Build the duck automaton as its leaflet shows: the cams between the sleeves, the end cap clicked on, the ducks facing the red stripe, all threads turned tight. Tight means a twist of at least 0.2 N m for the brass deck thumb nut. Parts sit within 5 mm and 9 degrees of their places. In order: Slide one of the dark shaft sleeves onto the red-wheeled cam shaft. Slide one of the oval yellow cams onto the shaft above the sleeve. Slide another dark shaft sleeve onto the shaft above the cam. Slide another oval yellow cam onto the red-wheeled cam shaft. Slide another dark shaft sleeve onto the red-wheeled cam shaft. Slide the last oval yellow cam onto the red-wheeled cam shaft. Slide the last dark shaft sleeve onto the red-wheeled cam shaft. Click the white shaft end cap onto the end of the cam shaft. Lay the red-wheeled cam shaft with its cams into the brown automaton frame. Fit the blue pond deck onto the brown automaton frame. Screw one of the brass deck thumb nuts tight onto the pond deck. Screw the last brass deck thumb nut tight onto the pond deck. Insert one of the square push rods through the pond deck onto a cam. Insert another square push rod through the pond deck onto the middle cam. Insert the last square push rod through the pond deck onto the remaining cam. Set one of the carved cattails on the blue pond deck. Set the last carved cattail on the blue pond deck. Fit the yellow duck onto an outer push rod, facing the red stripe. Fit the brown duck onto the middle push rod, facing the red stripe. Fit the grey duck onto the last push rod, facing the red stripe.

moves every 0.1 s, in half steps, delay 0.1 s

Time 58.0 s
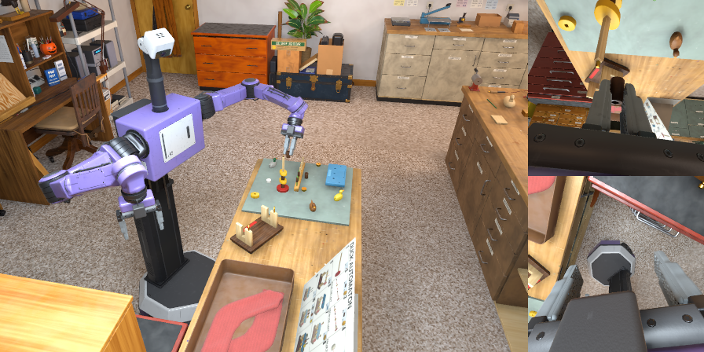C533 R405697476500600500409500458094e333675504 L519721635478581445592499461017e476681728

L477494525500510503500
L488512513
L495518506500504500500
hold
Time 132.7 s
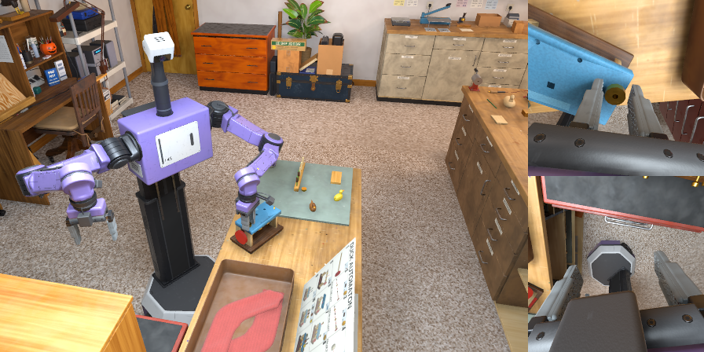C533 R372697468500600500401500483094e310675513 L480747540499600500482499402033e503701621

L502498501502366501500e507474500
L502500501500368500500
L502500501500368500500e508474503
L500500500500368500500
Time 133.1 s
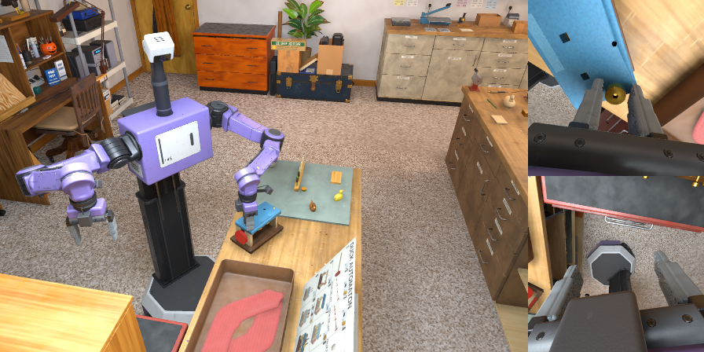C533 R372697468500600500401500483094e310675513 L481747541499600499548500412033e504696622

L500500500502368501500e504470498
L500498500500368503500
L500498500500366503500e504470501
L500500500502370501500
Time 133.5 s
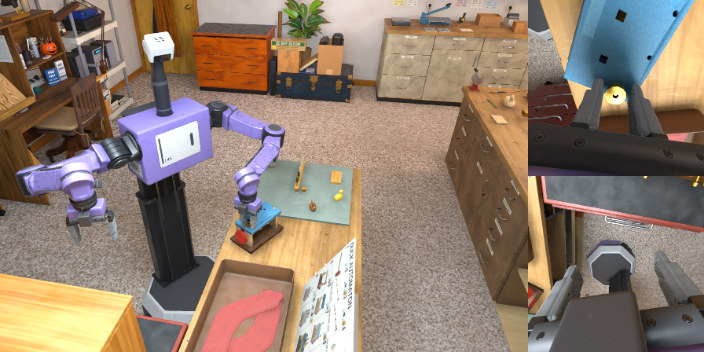C533 R372697468500600500401500483094e310675513 L481747540499600499596500471033e505691622

L499500502502386501500e501476498
L500500500500410500500
L500498500500444500500
L500500500500472500500
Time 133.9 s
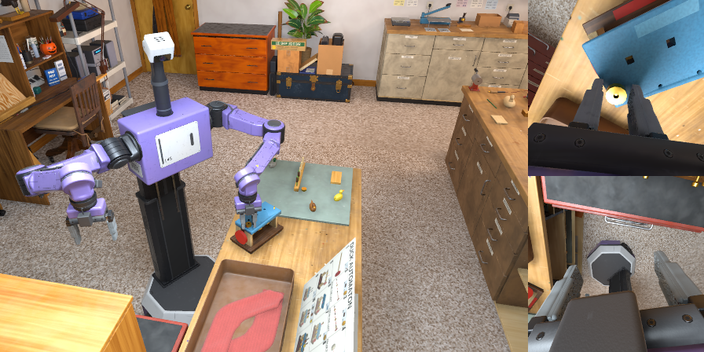C533 R372697468500600500401500483094e310675513 L481747540500600499594501534033e505687621

hold
hold
hold
L500498500500500500467
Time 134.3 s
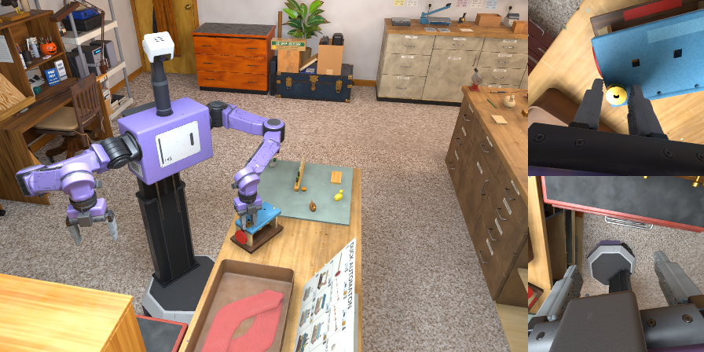C533 R372697468500600500401500483094e310675513 L481747540499600499591501541033e505686621

hold
hold
hold
L500500500500504500500
L500500500500524500500e500512503
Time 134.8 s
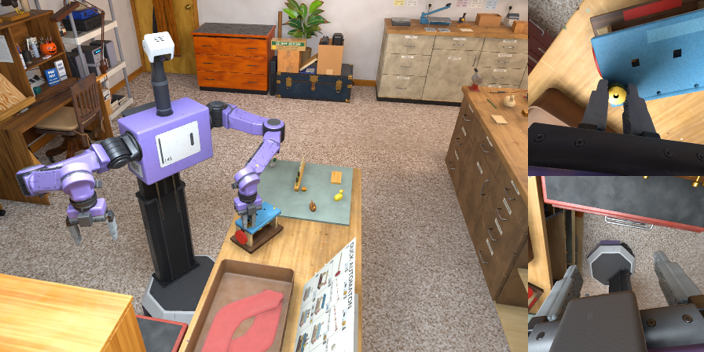C533 R372697468500600500401500483094e310675513 L481747541500600499591501540022e505686621

L500500500500550500500
L500500500500584500500e499526502
L500500500498610499500
L500500500498626499500e498534503
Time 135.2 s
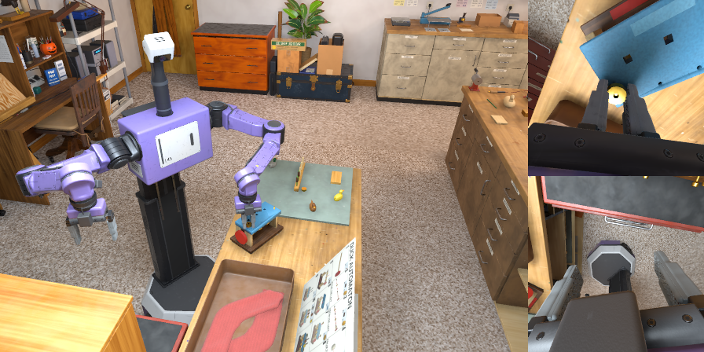C533 R372697468500600500401500483094e310675513 L480747540499600500600501501022e505690621

L500500500498632499500
L500500500498632499500e496534502
L500498500498634499500
L502498501498634499500e495536504
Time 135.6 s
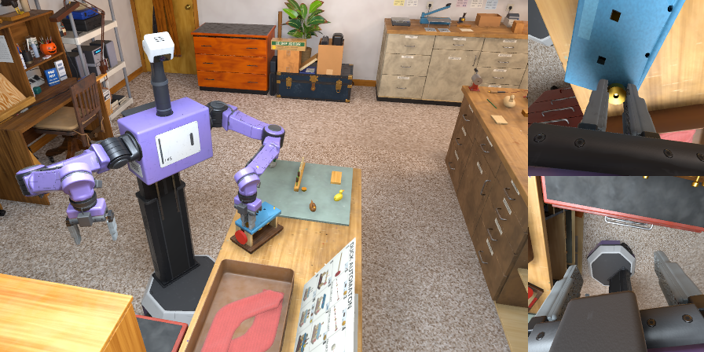C533 R372697468500600500401500483094e310675513 L480747541499600500572500431022e504695621

L502498501498634499500
L502498501498632499500e492536501
L502498501497632500500
L501498498497632500500e490534500
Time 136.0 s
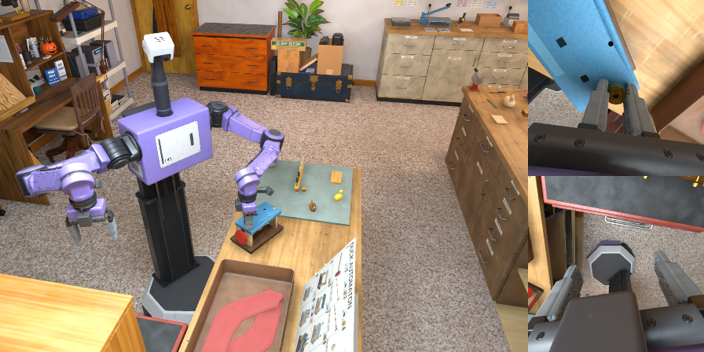C533 R372697467500600500401500483094e310675513 L480747541499600500503500400022e503700621

L501498498497634500500
L501498498497634498500e488532499
L501498498496634499500
L501498498496632499500e487534500
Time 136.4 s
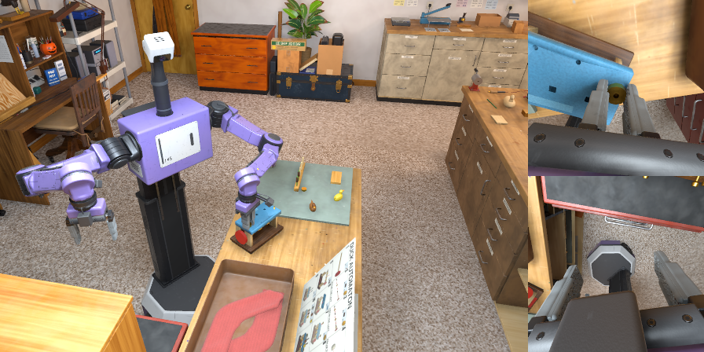C533 R372697468500600500401500483094e310675513 L480747541499600500432500427022e501705621

L501498498497632500500
L501498498497632500500e484534498
L501498498497634500500
L500498497497634500500e482534497
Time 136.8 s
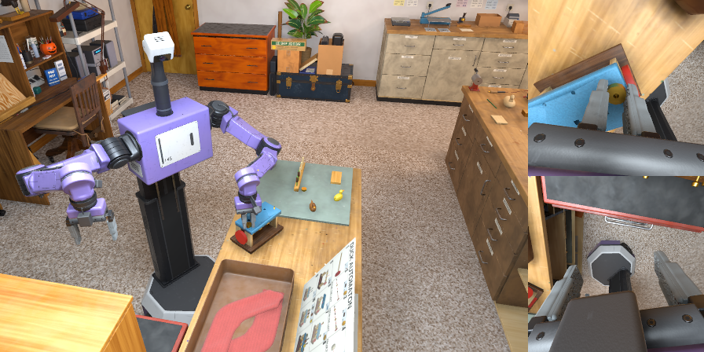C533 R372697468500600500401500483094e310675513 L481747541499600500400499496022e499710621

L500498497497634500500
L498498499497634500500e479534495
L498498499497630500500
L498498499497614500500e476532495
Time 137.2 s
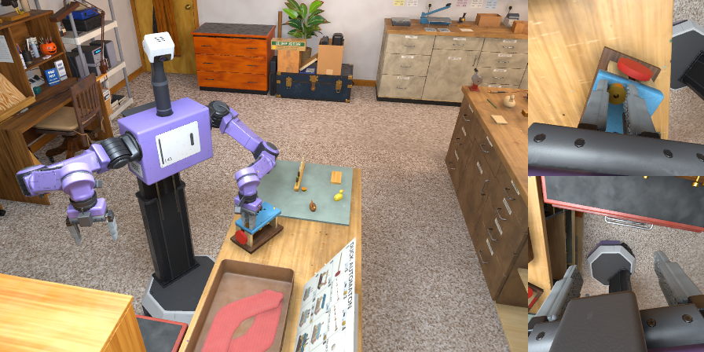C533 R372697468500600500401500483094e310675513 L481747541499600500426499567022e496715620

L498498499498590499500e458550489
L498498499498556499500e457550488
L498498499498528499500
hold
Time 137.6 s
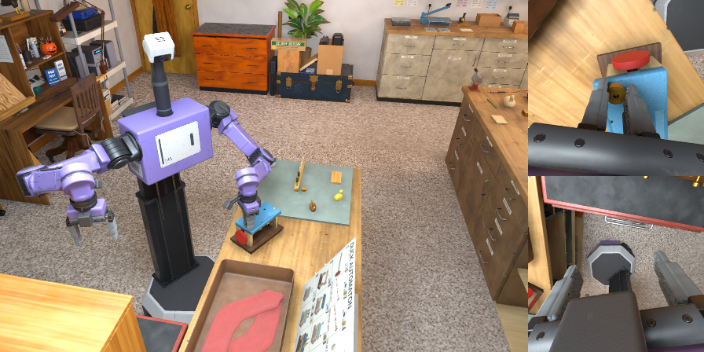C533 R372697467500600500401500483094e310675513 L481747541500600500459500591022e490722619

hold
hold
hold
L498498499499500502511
hold
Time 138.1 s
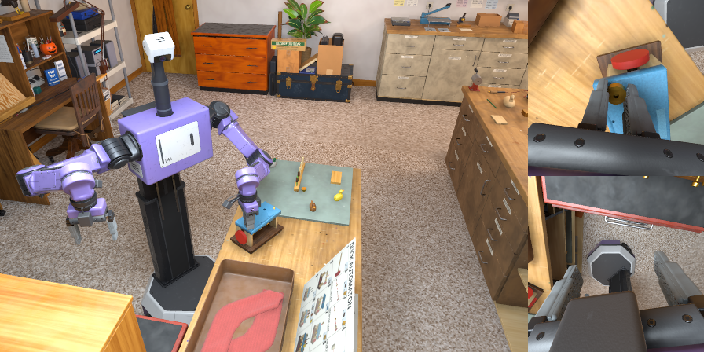C533 R373697468500600500401500483094e310675513 L481747541500600500460500592025e490722619

hold
hold
L500500500500486500500e509490504
L500500500500464500500e528470509
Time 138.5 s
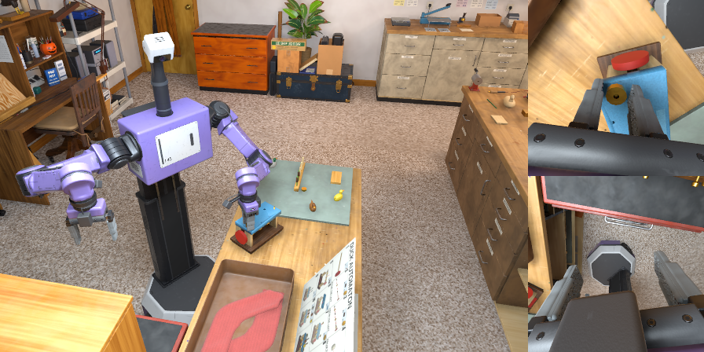C533 R372697468500600500401500483094e310675513 L480747541499600500459500591033e490722619

L500500500500432500500
L500500503500402500500
L500500503502382501500
L502500501502372501500e525464506
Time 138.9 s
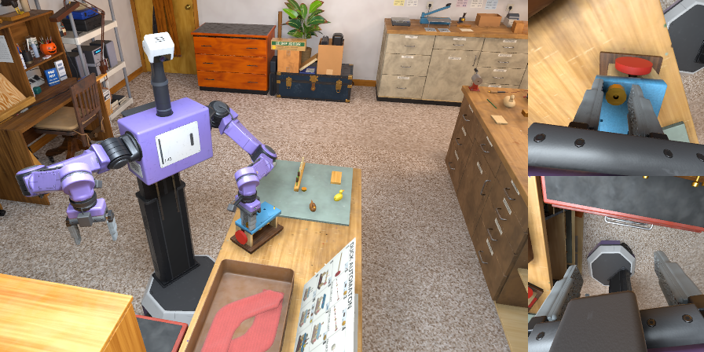C533 R372697468500600500401500483094e310675513 L480747541499600499421500561033e496715620

L500500500502368501500e518470503
L500500500500368500500
L500498500500366500500e516470505
L500498500500366500500
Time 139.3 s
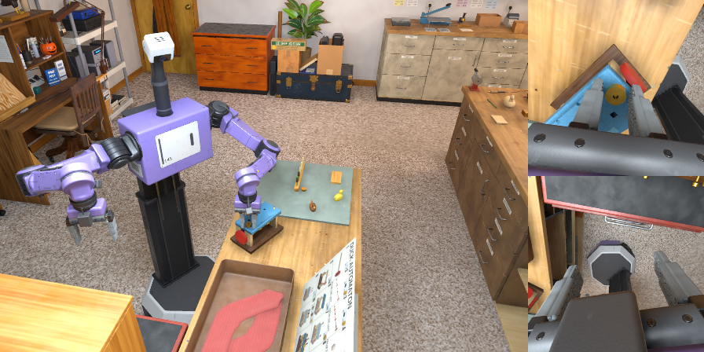C533 R372697468500600500401500483094e310675513 L481747541500600500401500488033e499710621

L500498500500366503500e513474502
L500500500500368503500
L500500500500368503500e510476503
L500500500502368501500
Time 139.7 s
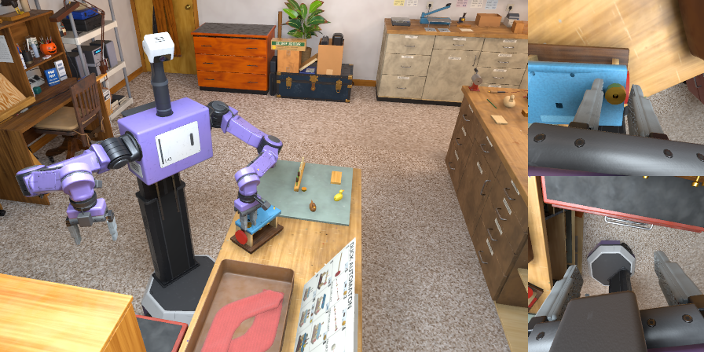C533 R372697468500600500401500483094e310675513 L481747541499600499438499422033e502705621

L499498502502368501500e509474502
L499500502502368501500
L499500502502366501500e509472502
L500500500502366501500e509470502
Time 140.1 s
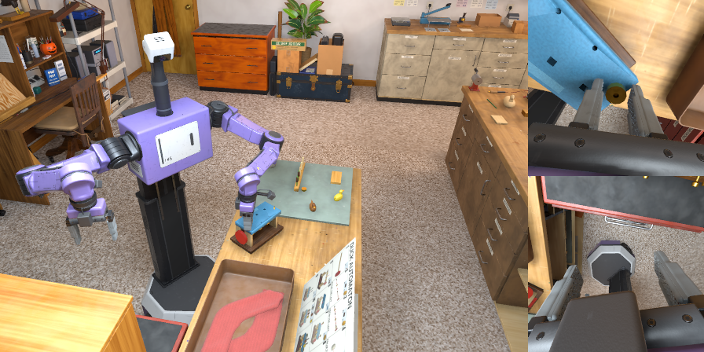C533 R372697468500600500401500483094e310675513 L480747541499600499510499401033e503700622

L502500501502366501500
L500498500502368501500e506472499
L500498500502368501500
L500498500502368501500e504470498
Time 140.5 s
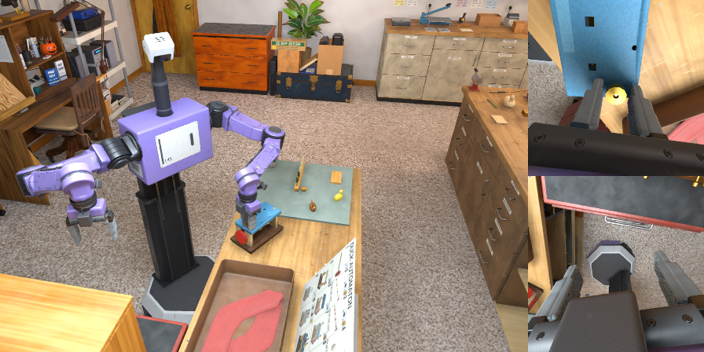C533 R372697468500600500401500483094e310675513 L480747541499600499577500437033e504695622

L502500501502366501500e504470498
L502500501500366500500
L500500500500378500500e503470500
L500500500500396500500
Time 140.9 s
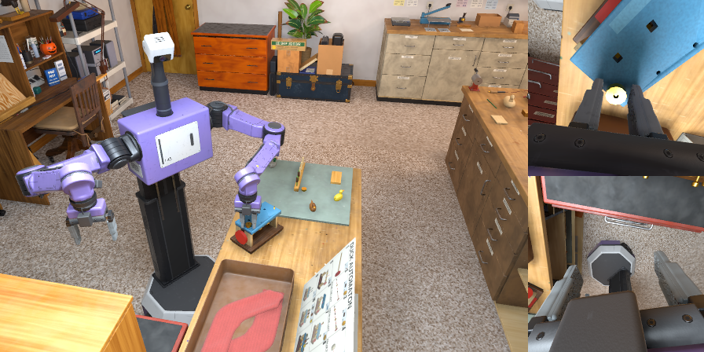C533 R372697468500600500401500483094e310675513 L481747541500600499600500508033e505689621

L500500500502426501500e500488500
L500498500
hold
hold
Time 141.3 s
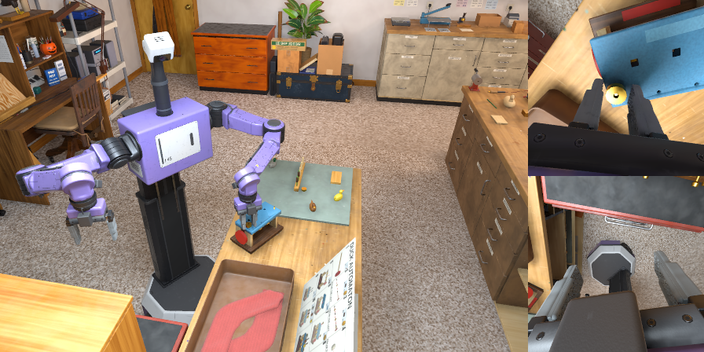C533 R372697468500600500401500483094e310675513 L481747541499600500592501540033e505687621

hold
L500500500500500500467
hold
hold
hold
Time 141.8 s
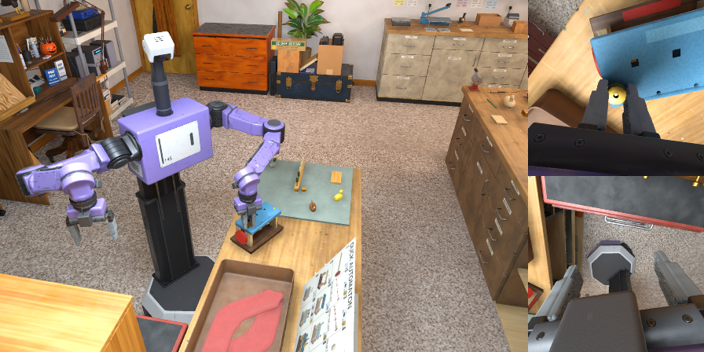C533 R372697468500600500401500483094e310675513 L481747541499600500592501540022e505687621

L500500500500504500500
L500500500500524500500
L500500500500550500500
L500500500498584499500e501522506
L500500500498610499500
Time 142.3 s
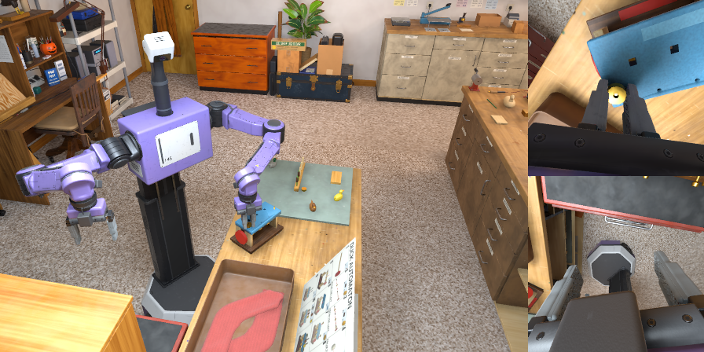C533 R372697468500600500401500483094e310675513 L481747541499600500597501524022e505688621

L500500500498626499500e498536503
L500500500498630499500
L500500500498632499500e496536505
L500500500498632499500
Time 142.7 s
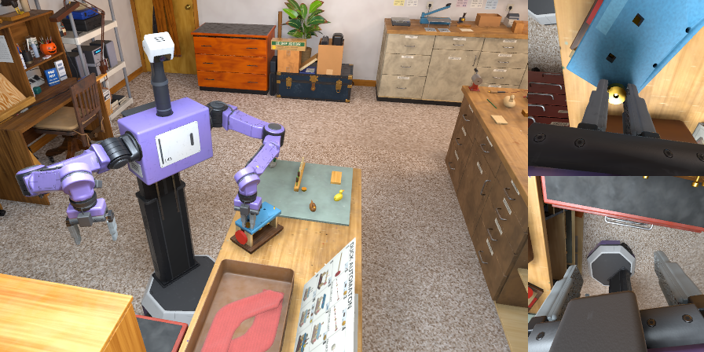C533 R372697468500600500401500483094e310675513 L481747541499600500589500454022e505694621

L500500500498634499500e493536500
L500500500498634499500
L500500500497634500500e492536501
L500500500497632500500
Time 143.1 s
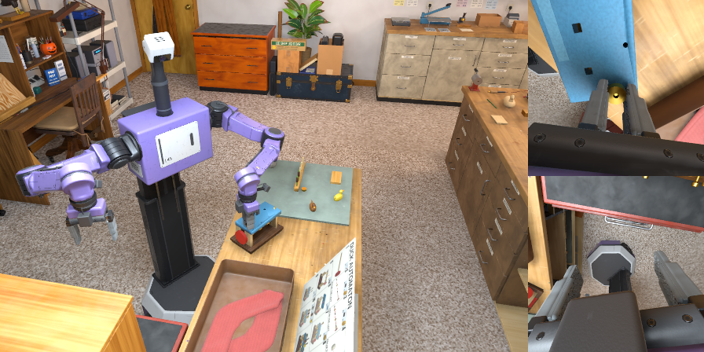C533 R372697468500600500401500483094e310675513 L481747541499600500531500405022e503699621

L500500500497632500500e490536500
L500500500498632499500
L500500500497634500500e488536499
L500500500497634500500
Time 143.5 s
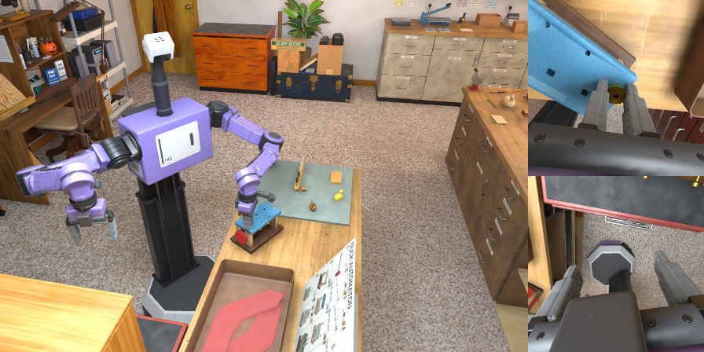C533 R372697468500600500401500483094e310675513 L481747541499600500456500410022e502704621

L500500500497634500500e487534500
L500500500497632500500
L500500500497632500500e483536500
L500500500497634500500
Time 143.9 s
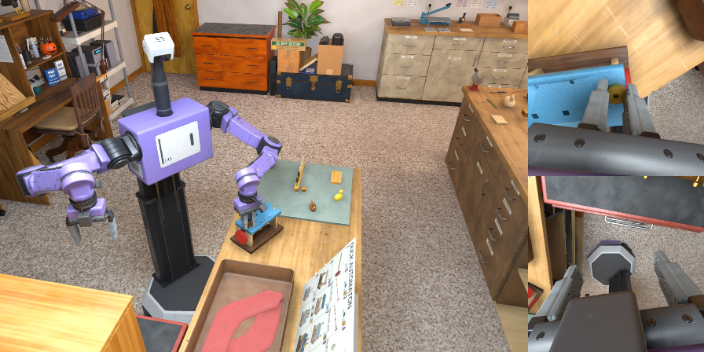C533 R372697468500600500401500483094e310675513 L481747541499600500405499468022e500709621

L500500500497634500500e481536499
L500500500497634500500
L500500500497632500500e480534497
L500500500498630499500
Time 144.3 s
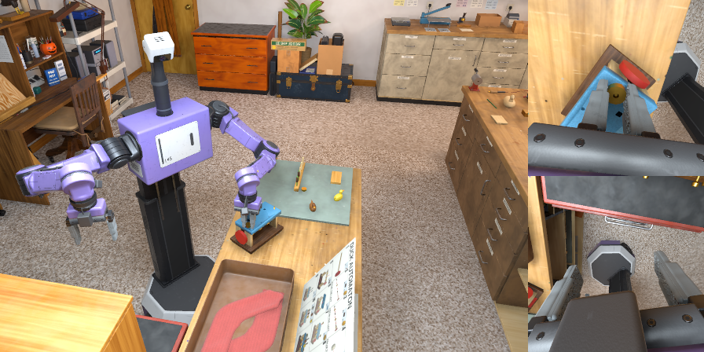C533 R372697468500600500401500483094e310675513 L481747541499600500410499544022e497714620

L500498500498614499500e476532495
L498498499498592499500e458550489
L500498500498556499500e458550489
hold
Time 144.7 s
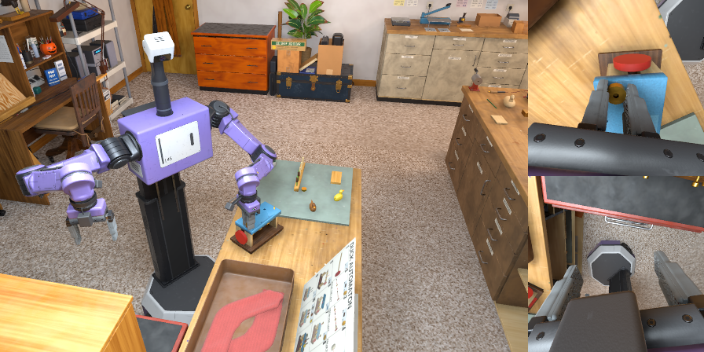C533 R373697467500600500401500483094e310675513 L481747541499600500454500589022e491721619

L500498500497508500500
hold
hold
hold
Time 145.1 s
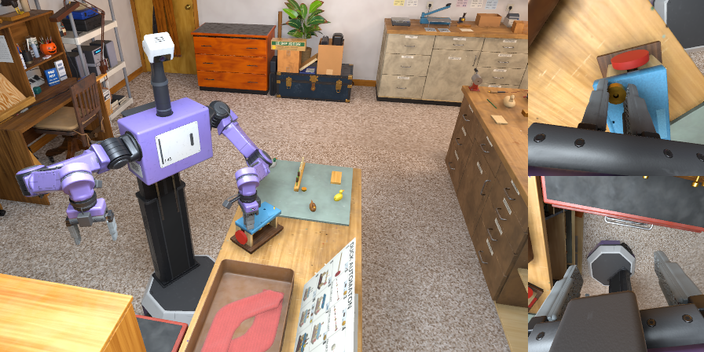C533 R372697468500600500401500483094e310675513 L481747541499600500460500592022e490723619

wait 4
L500496500500500500511
hold
hold
hold
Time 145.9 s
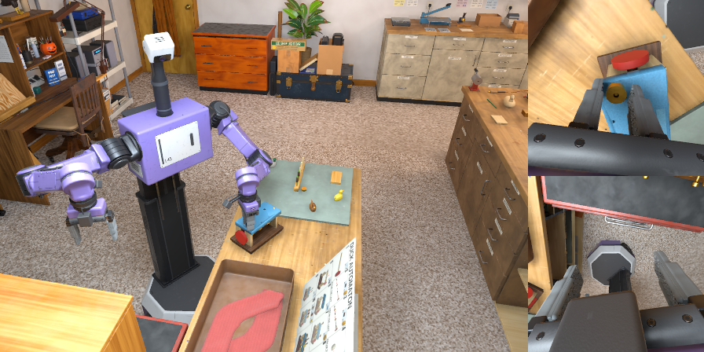C533 R372697468500600500401500483094e310675513 L481747541499600500460500592033e490722619

L499500502500486500500
L499500502500464500500e527472507
L500500500500432500500
L500500500500402500500
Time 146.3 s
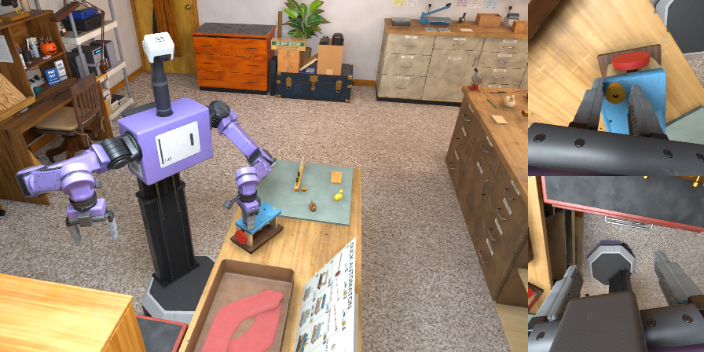C533 R372697468500600500401500483094e310675513 L480747541500600500445500584033e493719619

L500500500500382503500
L502500501500370503500e525464506
L500500500500368503500
L500500500502366501500e516472505
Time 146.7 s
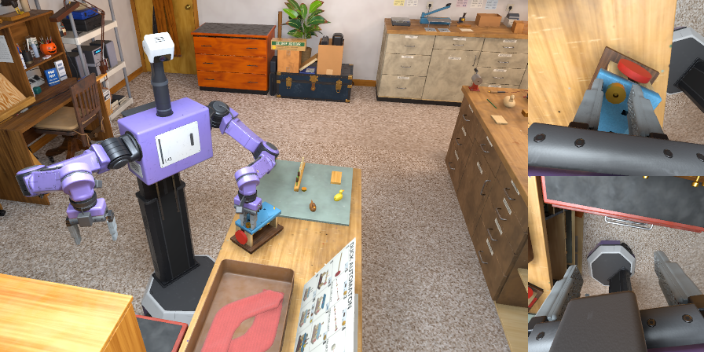C533 R372697468500600500401500483094e310675513 L481747541499600499404499527033e498713621

L500500500502368501500
L500500500502366501500e515472504
L500500500500368500500
L499500502500366500500e514472505
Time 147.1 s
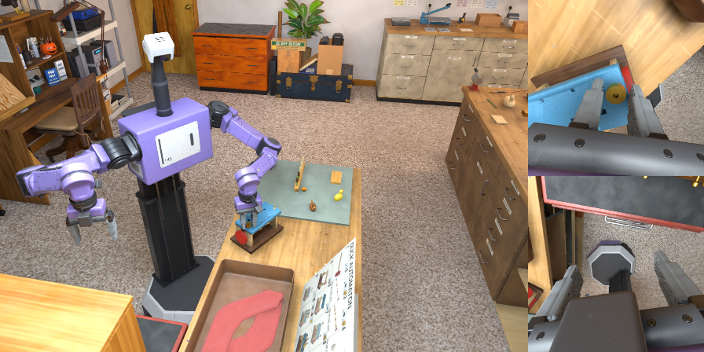C533 R372697468500600500401500483094e310675513 L480747541499600500413499451033e501707621

L502498501500368500500e512472504
L500500503502366501500
L500498500502368501500e508472499
L500500500502366501500
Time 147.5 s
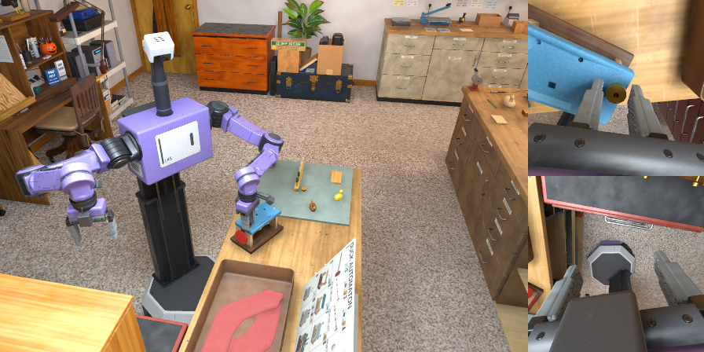C533 R372697468500600500401500483094e310675513 L481747541500600499472499404033e503702622

L500500500500366503500e509474502
L500500500502366501500
L500500500502368501500e506474499
L500498500502368501500
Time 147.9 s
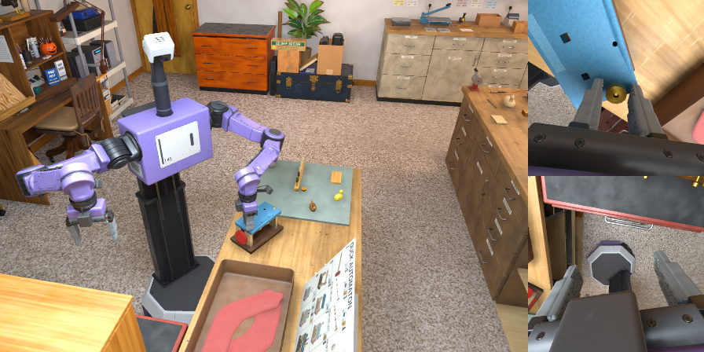C533 R372697468500600500401500483094e310675513 L481747541499600500548500412033e504697621

L500498500500368500500e506474505
L500498500500366500500
L499500502502366501500e504470501
L500500500502366501500
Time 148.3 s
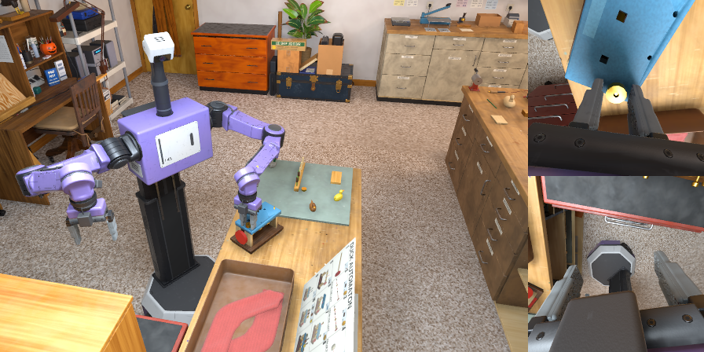C533 R372697468500600500401500483094e310675513 L480747541500600499596500471033e505692621

L502500501502366501500e503472502
L500500500502368501500
L500500500499368502500e501472498
L500498500500368500500e502470501
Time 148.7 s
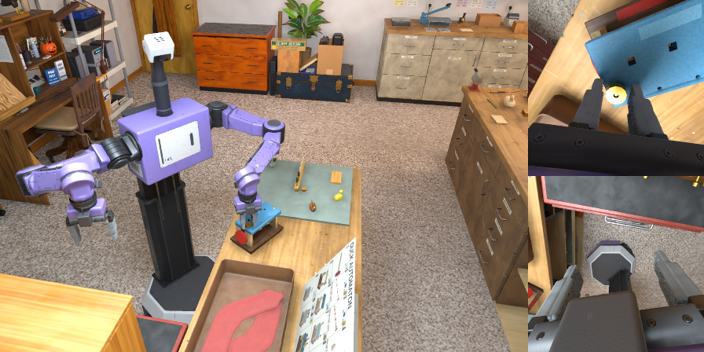C533 R372697468500600500401500483094e310675513 L481747541499600500588501547033e505686621

L500498500500366500500
L499500502502366501500e498468499
L500500500500366503500
L500500500500366503500e497468498
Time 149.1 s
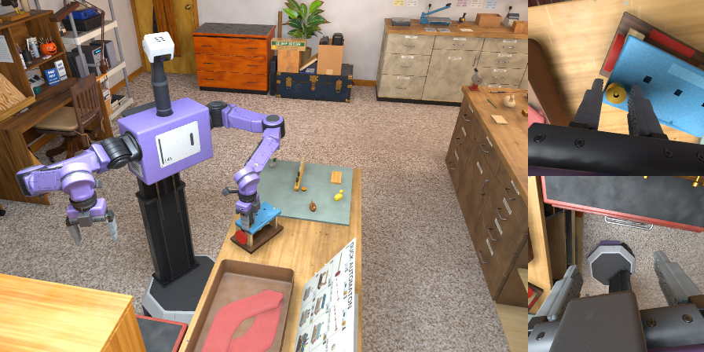C533 R372697468500600500401500483094e310675513 L480747541499600499530501596033e505681621

L502498501502378501500
L502500501502396501500e495474496
L502500501500426500500
L500500500
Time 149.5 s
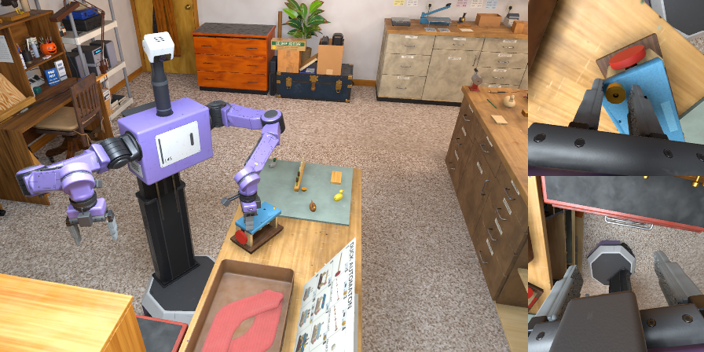C533 R372697468500600500401500483094e310675513 L481747541499600500467500594033e504676620

L500498500500484500500
hold
hold
hold
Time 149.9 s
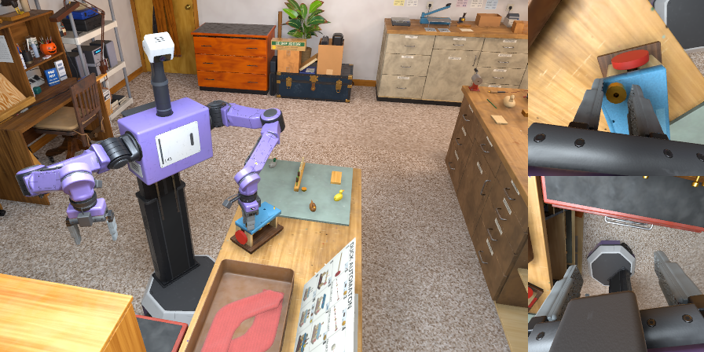C533 R372697468500600500401500483094e310675513 L481747541499600500460500592033e504675620

hold
hold
L499502502
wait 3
L500500500500500500467
hold
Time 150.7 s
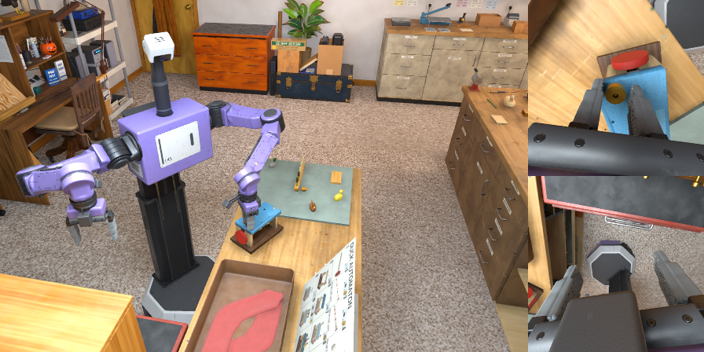C533 R372697468500600500401500483094e310675513 L480747541499600500460500592032e504675620

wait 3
L500502500
L500504500500504500500
L500504500500524500500e503516502
L500504500500552500500
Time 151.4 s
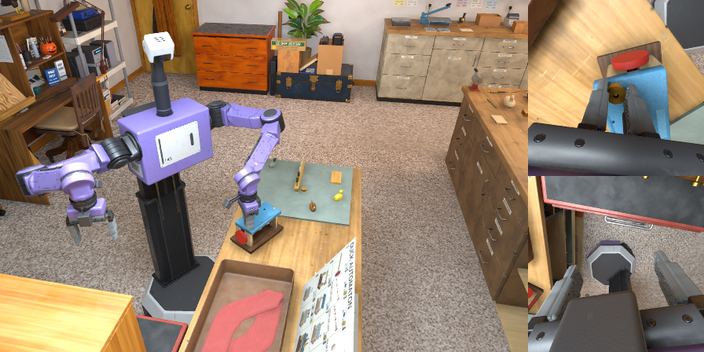C533 R372697468500600500401500483094e310675513 L480747541499600500463500593022e504675620

L500504500498586499500
L500504500498612499500e505532504
L500504500498630499500
L500504500498636499500e507542508
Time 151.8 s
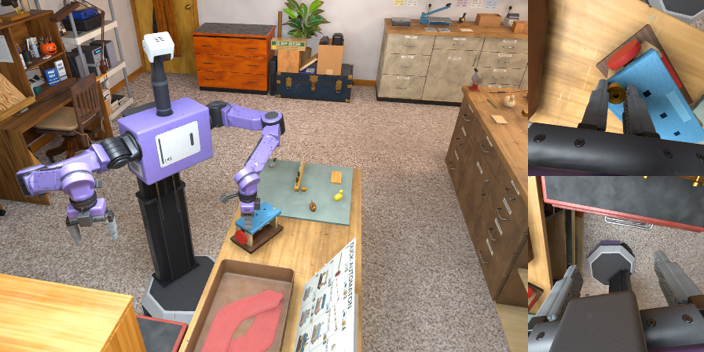C533 R372697468500600500401500483094e310675513 L480747541499600500519501598022e505680620

L500504500498638499500
L500504500498638499500e502544504
L500504500498638499500
L500504500498638499500e501542506
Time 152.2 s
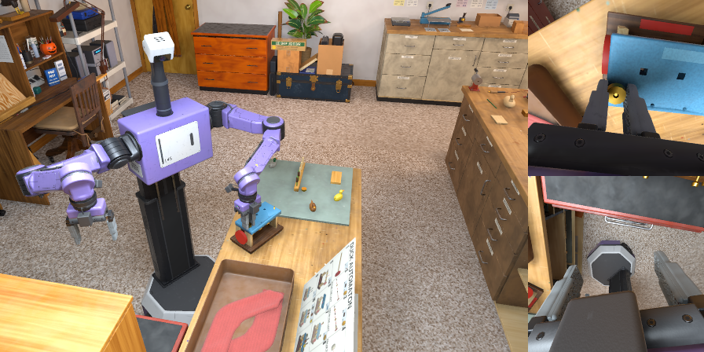C533 R372697468500600500401500483094e310675513 L481747541500600499584501555022e505686621

L500504500498638499500
L500504500500638500500e498540503
L500504500500638500500
L500504500498638499500e496540502
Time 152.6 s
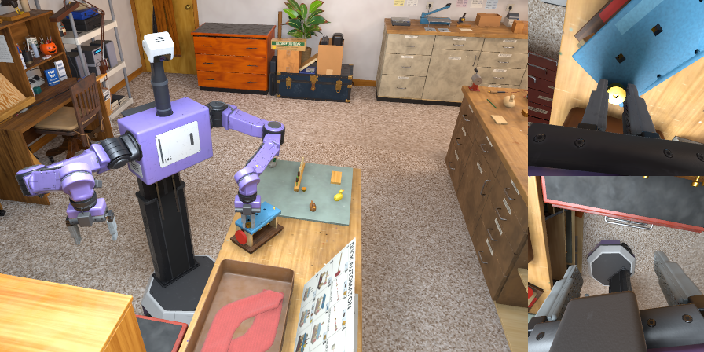C533 R372697468500600500401500483094e310675513 L481747541499600499598501478022e505691621

L500504500498638499500
L500504500498638499500e493540500
L500504500498638499500
L500504500498638499500e492538501
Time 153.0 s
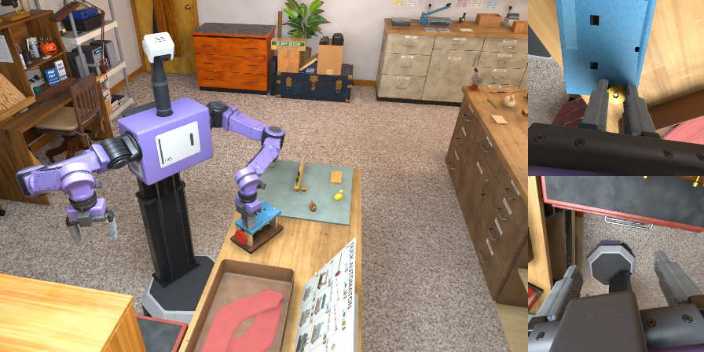C533 R372697468500600500401500483094e310675513 L481747541499600500553500415022e504697622

L500504500498638499500
L500504500498634499500e490536500
L500504500498618499500
L500504500498596499500
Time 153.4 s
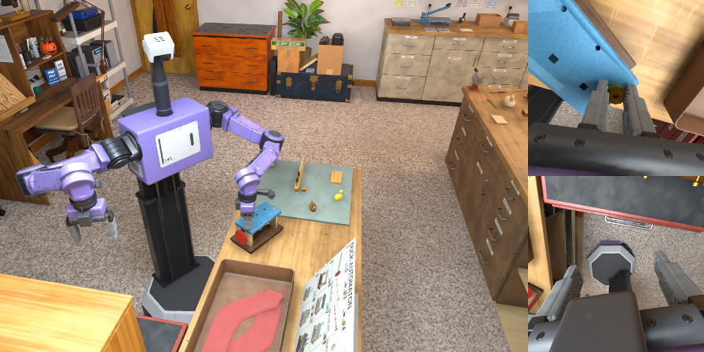C533 R372697468500600500401500483094e310675513 L481747541499600500480500402023e503702621

L500504500500562500500
hold
L500502500500512500500
Le497510500
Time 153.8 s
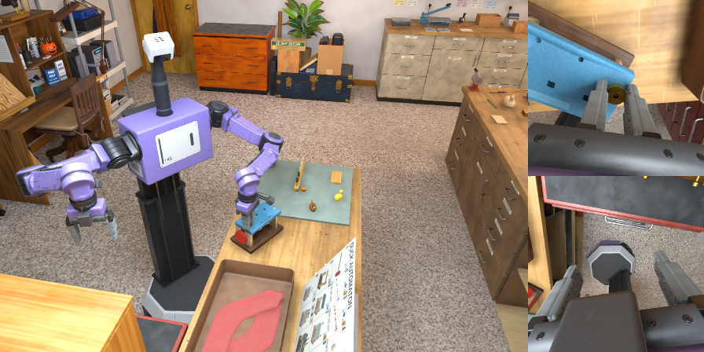C533 R372697468500600500401500483094e310675513 L481748541499600500455499411024e502703621

hold
hold
hold
L500502500499502502510
